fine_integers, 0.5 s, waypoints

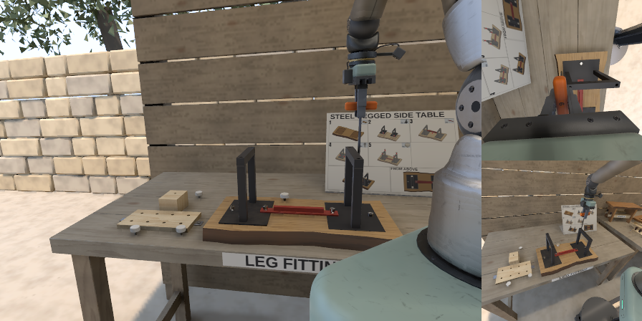R 483 -286 289, -1 0 -100, -78 62 0, 19. Camera -85 379 355, 86 -45 -22, -47 -88 -4
48348,-28622,28868,13616,-28224,24,1939

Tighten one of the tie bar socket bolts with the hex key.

49928,-27629,29072,25330,-18536,-10,992
